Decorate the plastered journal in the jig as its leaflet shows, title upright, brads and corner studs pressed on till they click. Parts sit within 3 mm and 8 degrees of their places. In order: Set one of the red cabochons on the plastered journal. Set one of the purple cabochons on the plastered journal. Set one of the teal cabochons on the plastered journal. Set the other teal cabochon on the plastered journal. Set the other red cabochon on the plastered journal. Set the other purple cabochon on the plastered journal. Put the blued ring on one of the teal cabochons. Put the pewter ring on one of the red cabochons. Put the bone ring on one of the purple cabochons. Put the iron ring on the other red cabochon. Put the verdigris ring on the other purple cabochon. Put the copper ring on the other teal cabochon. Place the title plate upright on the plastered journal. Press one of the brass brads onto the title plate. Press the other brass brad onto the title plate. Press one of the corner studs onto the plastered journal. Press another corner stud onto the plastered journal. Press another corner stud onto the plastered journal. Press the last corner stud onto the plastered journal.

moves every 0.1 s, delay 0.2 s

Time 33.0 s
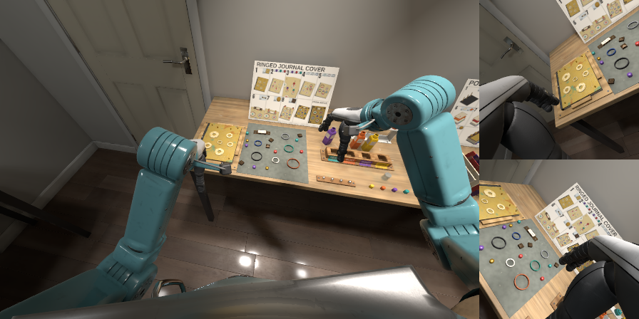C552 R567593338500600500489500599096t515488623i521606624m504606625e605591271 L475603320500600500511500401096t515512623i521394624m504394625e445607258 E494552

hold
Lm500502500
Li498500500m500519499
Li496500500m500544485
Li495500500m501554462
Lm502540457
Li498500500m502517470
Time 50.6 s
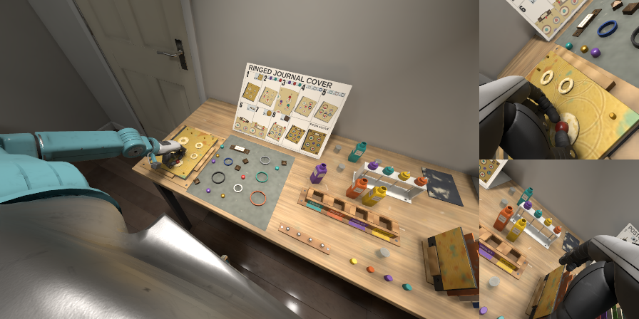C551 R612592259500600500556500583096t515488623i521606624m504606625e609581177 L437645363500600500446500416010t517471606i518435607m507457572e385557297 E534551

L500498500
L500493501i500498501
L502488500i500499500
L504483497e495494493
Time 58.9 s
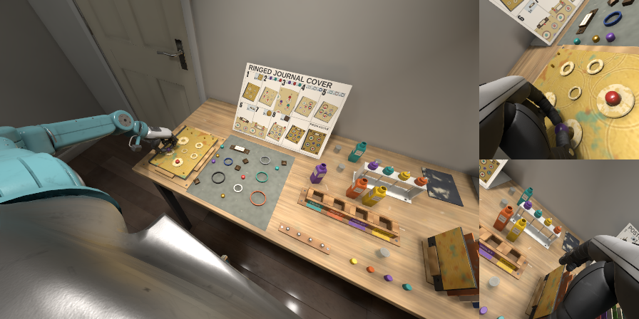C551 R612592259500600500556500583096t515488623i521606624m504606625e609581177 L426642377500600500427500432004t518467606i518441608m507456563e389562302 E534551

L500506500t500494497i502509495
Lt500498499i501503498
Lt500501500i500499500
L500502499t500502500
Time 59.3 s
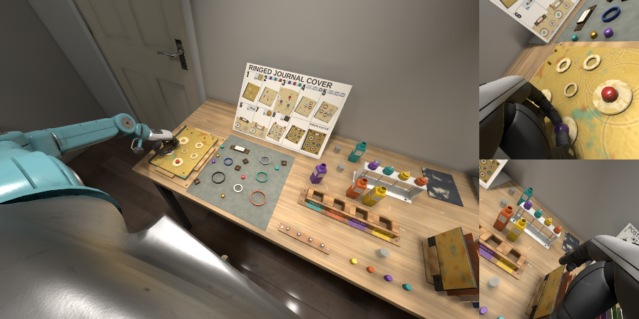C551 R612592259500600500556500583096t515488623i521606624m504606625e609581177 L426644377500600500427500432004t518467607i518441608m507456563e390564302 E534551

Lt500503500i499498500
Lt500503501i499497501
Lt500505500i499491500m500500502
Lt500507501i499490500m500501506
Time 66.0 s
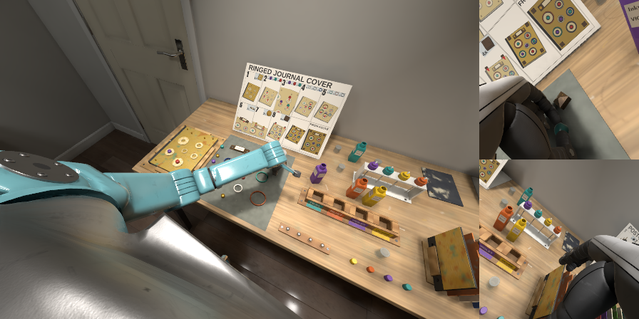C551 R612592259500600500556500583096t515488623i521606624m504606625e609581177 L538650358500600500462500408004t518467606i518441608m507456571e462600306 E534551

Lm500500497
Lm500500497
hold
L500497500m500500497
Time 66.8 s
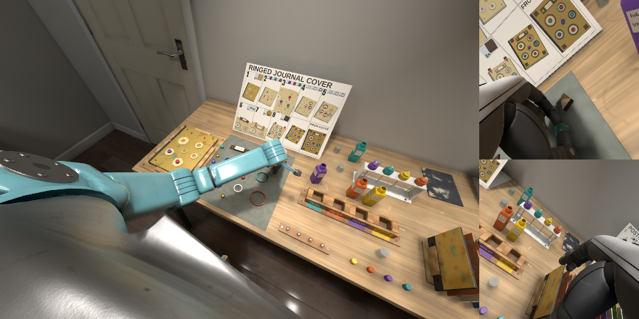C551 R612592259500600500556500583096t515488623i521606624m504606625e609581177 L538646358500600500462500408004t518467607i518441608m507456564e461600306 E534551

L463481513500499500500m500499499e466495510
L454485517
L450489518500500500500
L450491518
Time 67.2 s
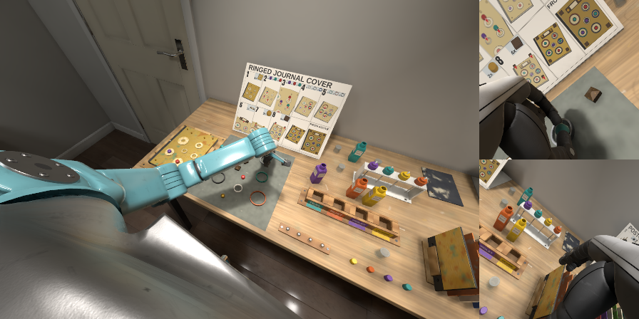C551 R611592257500600500555500584096t515488623i521606624m504606625e610580175 L522638359500600500464500407004t518467607i518441608m507455563e447598305 E534551

L449493518
L449495518
L448496518
L449497518
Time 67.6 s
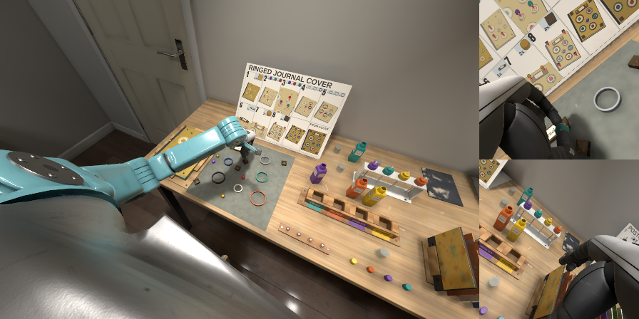C551 R612592259500600500556500583096t515488623i521606624m504606625e609581177 L503636370500600500462500407004t518467607i518441608m507455563e431594311 E534551

L449498518
L449499518e464478499
L448500519
L448500519
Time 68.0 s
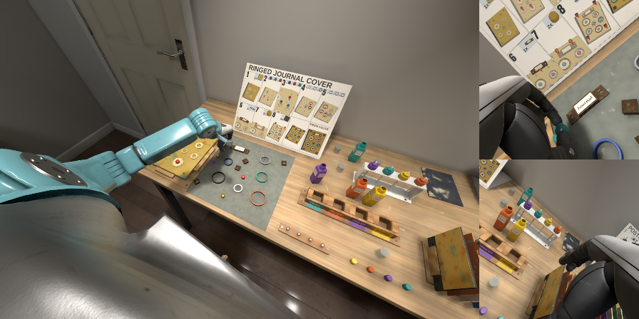C551 R612592259500600500556500583096t515488623i521606624m504606625e609581177 L482635378500600500462500408004t518467607i518441608m507455563e415587310 E534551

L448501518
L449502518
L449503518
L450504518
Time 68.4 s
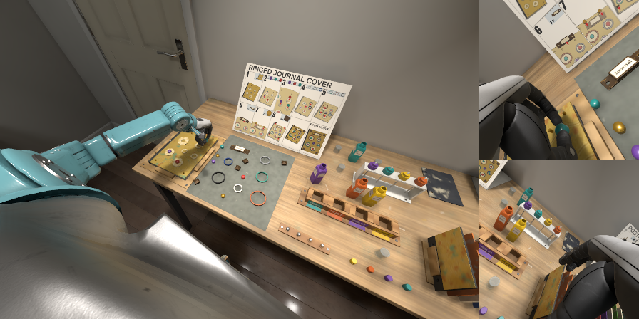C551 R612592259500600500556500583096t515488623i521606624m504606625e609581177 L460635386500600500462500408004t518467607i518441608m507455563e403577309 E534551

L453506516
L462508513
L474509509
L485508505
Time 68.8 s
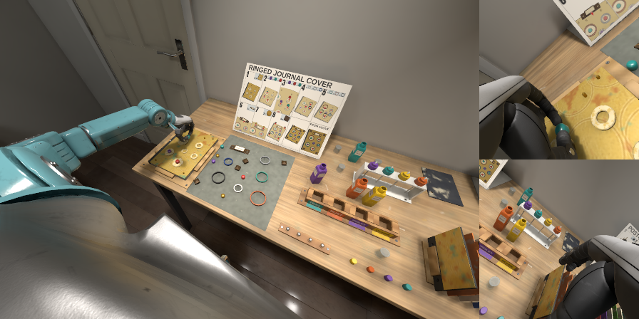C551 R612592259500600500556500583096t515488623i521606624m504606625e609581177 L441637392500600500462500408004t518467607i518441608m507455563e399571309 E534551

L494504502
hold
hold
hold
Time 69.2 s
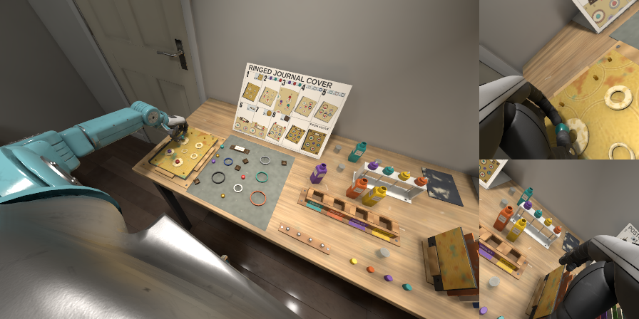C551 R612592259500600500556500583096t515488623i521606624m504606625e609581177 L437639394500600500462500407004t518467607i518441608m507455563e399571309 E534551

L500505500
L500510501
L499511501
L499509500
L500508500
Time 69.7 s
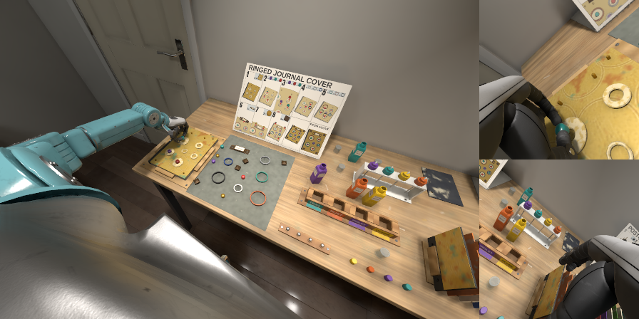C551 R612592259500600500556500583096t515488623i521606624m504606625e609581177 L437642394500600500462500407004t518467607i518441608m507455563e400573309 E534551

L500507500t500493497i502508495
Lt500498499i501503499
Lt500501500i500499500
Lt500502500
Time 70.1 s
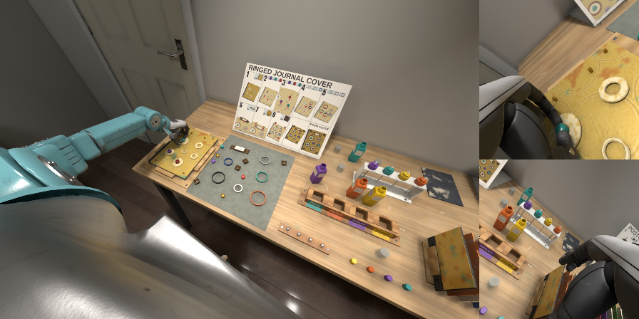C551 R612592259500600500556500583096t515488623i521606624m504606625e609581177 L437644394500600500462500407004t518467607i519441608m507455563e401575309 E534551

Lt500503501i499498500
Lt500503501i499497500
Lt500506500i499492500m500500502
Lt499508501i499490500m500501506
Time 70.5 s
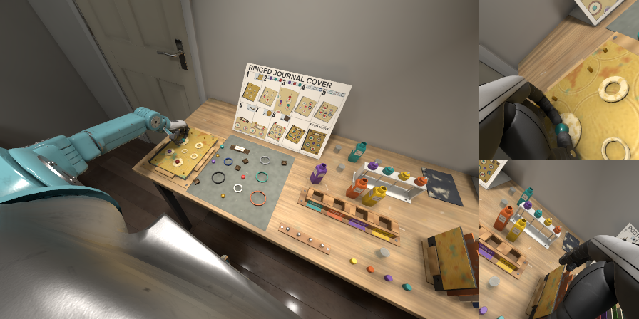C551 R611592257500600500555500583096t515488623i521606624m504606625e610580175 L435644389500600500464500407007t518470607i518440608m507455563e400574303 E534551

Lt499508501i499491500
Lt498505500m499500506
Lt499500499i500499500m499500507
Lt499496499i500503499m500500505
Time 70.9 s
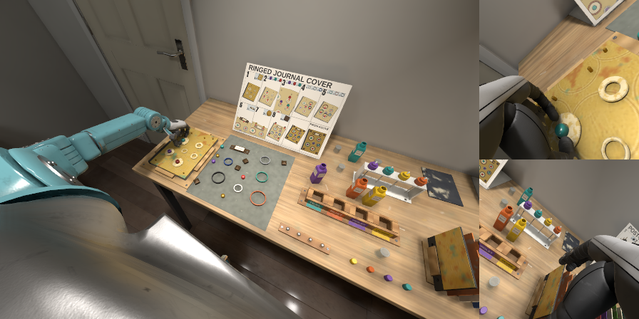C551 R611592257500600500555500583096t515488623i521606624m504606625e610580175 L435644389500600500464500407019t518477607i517430608m507456568e400574303 E534551

L500500500t501492498i501507498m500500499
Lt501489497i502510497
Lm500500497
Lm500500497
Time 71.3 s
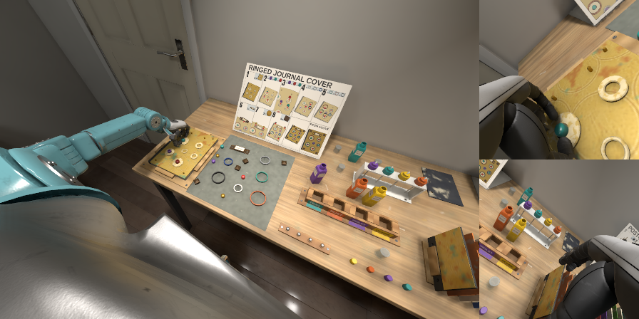C551 R612592259500600500556500583096t515488623i521606624m504606625e609581177 L437645394500600500462500407012t517472605i518434606m506456572e401575309 E534551

Lt499507502i498493503m500500502
Lt500508503i498492504m500500505
Lm500500502
Lt500502501i500499501m500500502
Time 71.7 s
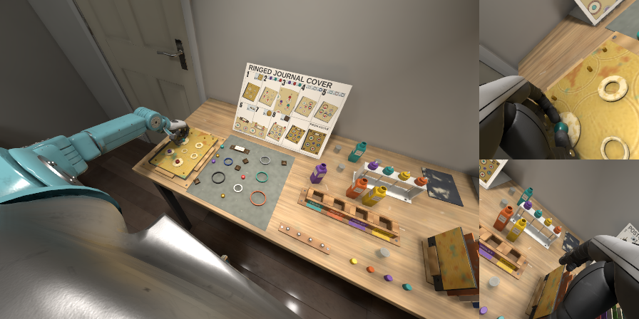C551 R612592259500600500556500583096t515488623i521606624m504606625e609581177 L437645394500600500462500407009t517470605i518435606m506456571e401575309 E534551

L500498500
L500494500
L502488500i500500499
L504483499
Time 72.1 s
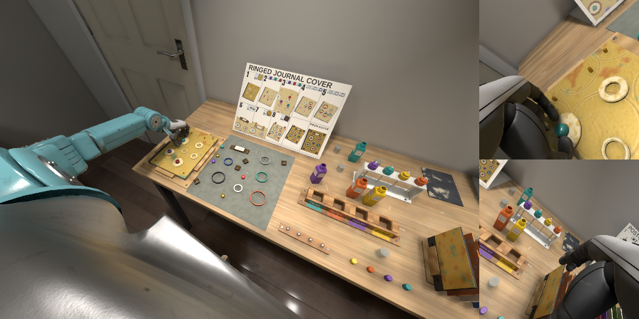C551 R612592259500600500556500583096t515488623i521606624m504606625e609581177 L437644394500600500462500407015t517474607i517432608m506457574e401574309 E534551

L514481498500501500500
L529483496500503500500
L543487495500505500500
L551492494500506500500
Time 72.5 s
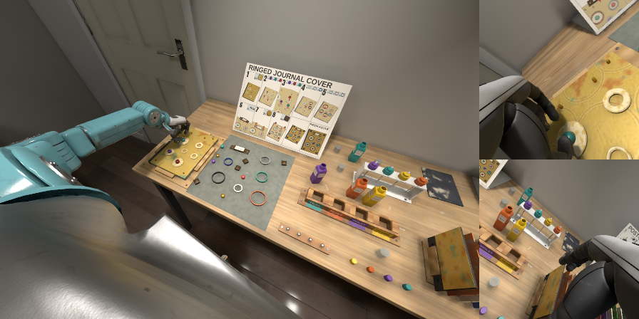C551 R612592259500600500556500583096t515488623i521606624m504606625e609581177 L441637394500600500461500408015t517474607i517432607m506457574e400572309 E534551

L555496493500507500500
L555501493500507500500
L552508493500507500500
L548515494500506500500
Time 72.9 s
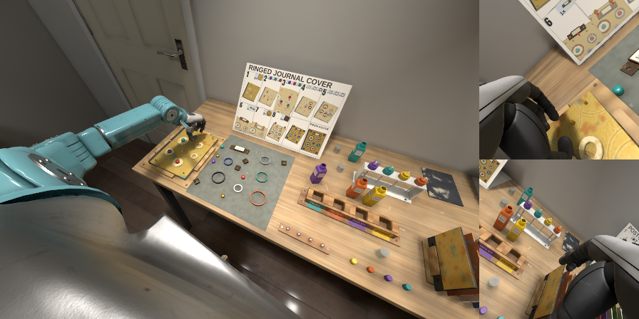C551 R612592259500600500556500583096t515488623i521606624m504606625e609581177 L462634391500600500453500412015t517474607i517432607m506457574e409578313 E534551

L536520495500504500500
L521520497
L508515499
L502507500
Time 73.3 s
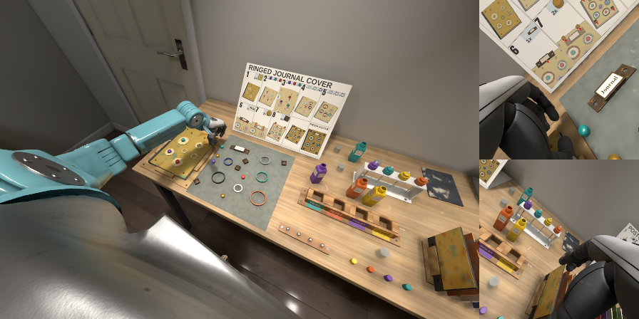C551 R612592259500600500556500583096t515488623i521606624m504606625e609581177 L480641388499600500447500415015t517474607i517432607m506457574e419585314 E534551

hold
hold
L500507499
L499513498
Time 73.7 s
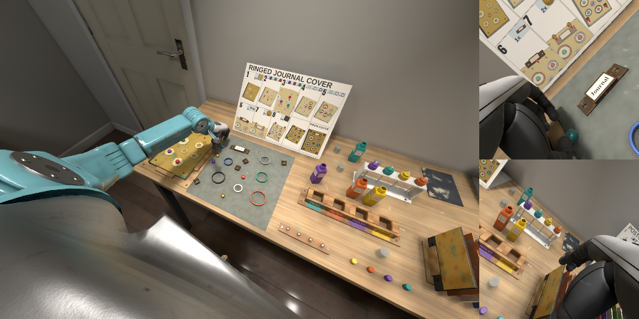C551 R612592259500600500556500583096t515488623i521606624m504606625e609581177 L481643388500600500447500415015t517474607i517432607m506457574e420586314 E534551

L499516498
L499513500
L500508500
hold
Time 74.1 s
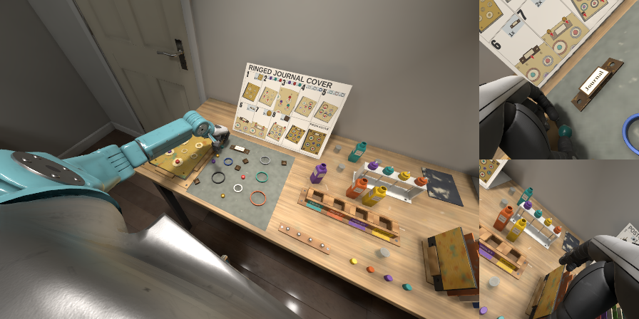C551 R612592259500600500556500583096t515488623i521606624m504606625e609581177 L481648388500600500447500415015t517474607i517432607m506457574e422588313 E534551

hold
Lt500497499i500502500
Lt500495500i500505501
hold
Li501505500
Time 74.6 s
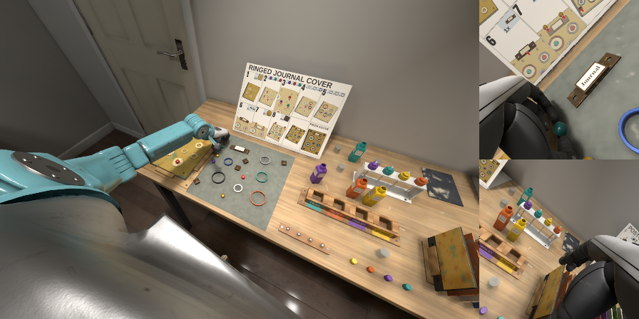C551 R612592259500600500556500583096t515488623i521606624m504606625e609581177 L481650388500600500447500415013t517473606i517433607m506457574e422588313 E534551

Li501506500
Lt501498500i501506500
Lt500498500i500505500
Lt500500499i500502499
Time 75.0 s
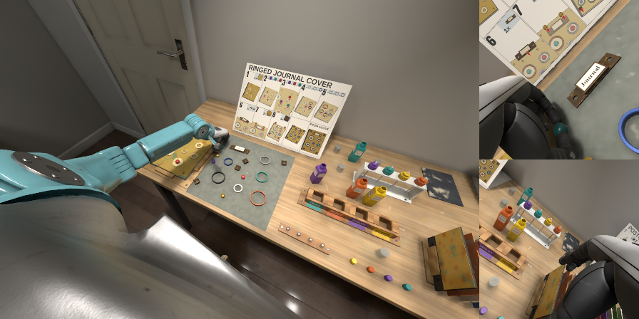C551 R612592259500600500556500583096t515488623i521606624m504606625e609581177 L481650388500600500447500415006t517469607i518440608m506457574e422588313 E534551

Lt500496497i501505496m500500498
Lt501492496i502508495m500500497
Lt501491496i502509495m500500497
Lt501495497i501506496m500500497
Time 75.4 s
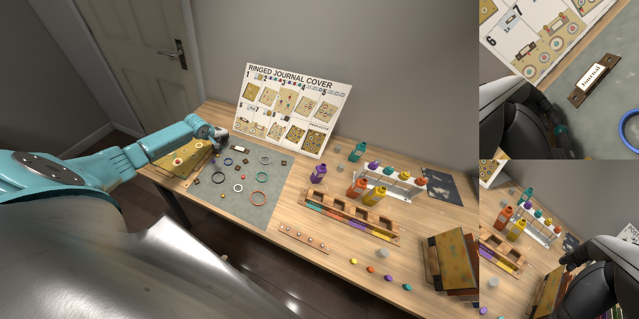C551 R612592259500600500556500583096t515488623i521606624m504606625e609581177 L481650388500600500447500415004t517468606i518442608m506457573e422588313 E534551

Lt500498498i500504497m500500497
Lm500500497
Lm500500497
Li501505498m500500497
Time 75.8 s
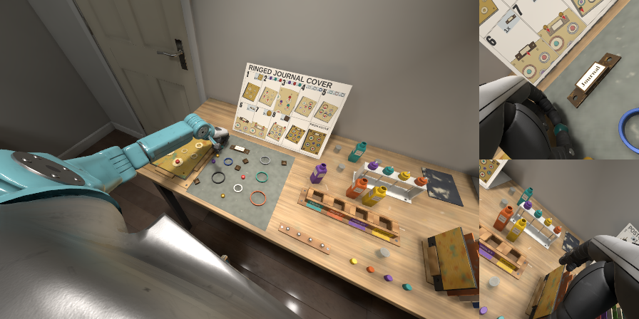C551 R612592259500600500556500583096t515488623i521606624m504606625e609581177 L481650388500600500447500415004t518467606i518441608m506456569e422588313 E534551

L500497500
L500491500m500500497
L499484499
L496479498
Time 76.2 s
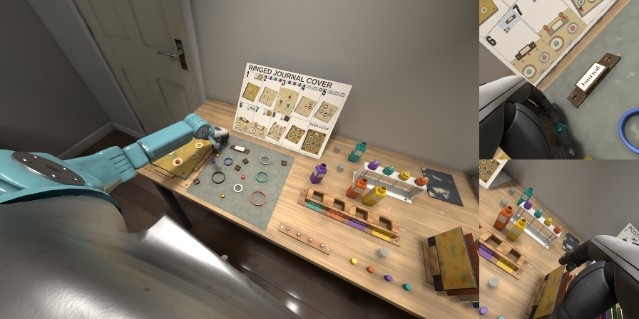C551 R612592259500600500556500583096t515488623i521606624m504606625e609581177 L481649388500600500447500415004t518467606i518441608m506456566e421588313 E534551

L487476493m500499499
L475475486
L465478479m500499499
L459486475t499497498i501506497
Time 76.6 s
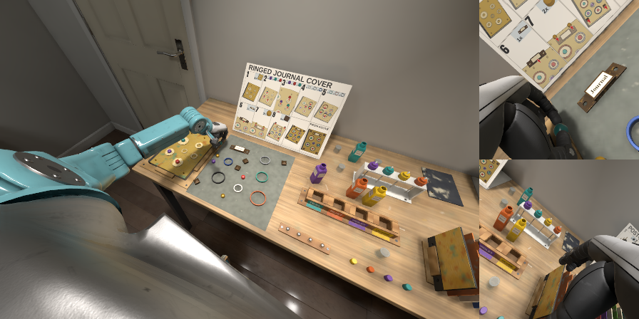C551 R612592259500600500556500583096t515488623i521606624m504606625e609581177 L477640386500600501447500415004t518467606i518441608m506456563e413583312 E534551

L458496475t499496498i501507496
L461503476t500495497i502508495
L469508481t500494496i502509495e475471489
L480511488t501493496i502510495
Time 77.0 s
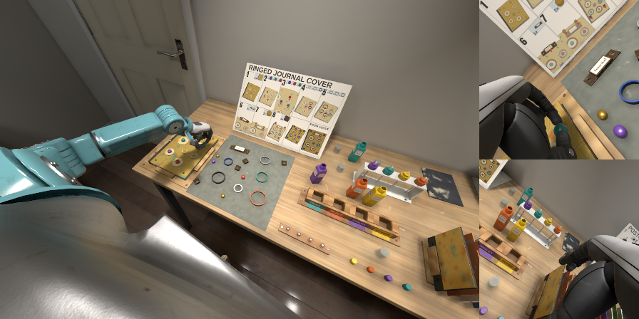C551 R612592259500600500556500583096t515488623i521606624m504606625e609581177 L461635376500600501447500415004t517467606i518441608m506455563e395570305 E534551

L490510494t500496497i501507496
Lt500499499i501505498
Li500505497
hold
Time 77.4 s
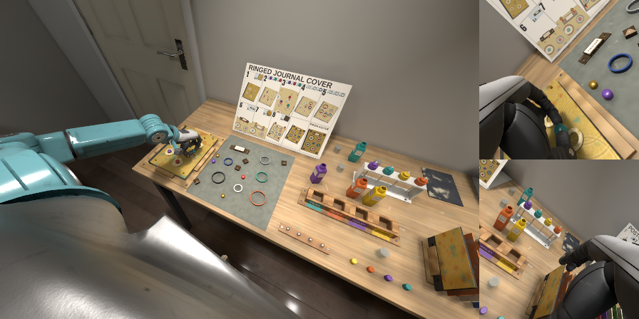C551 R612592259500600500556500583096t515488623i521606624m504606625e609581177 L453639371500600500447500415004t518467606i519441608m506455563e392566303 E534551

L500501500
hold
L499505500
L499510499
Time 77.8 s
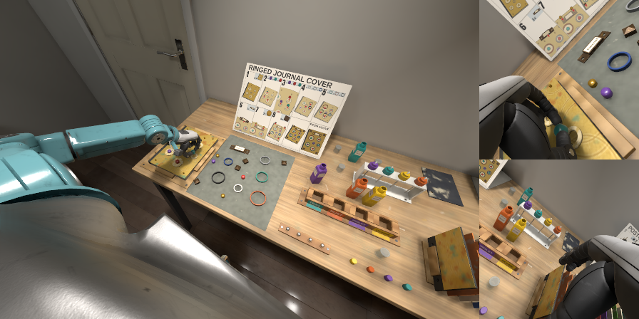C551 R612592259500600500556500583096t515488623i521606624m504606625e609581177 L453639371500600500447500415005t518468606i518441608m506455563e392566303 E534551

L499511499
L500510499
L500508500
L500507500t500499499i501504498
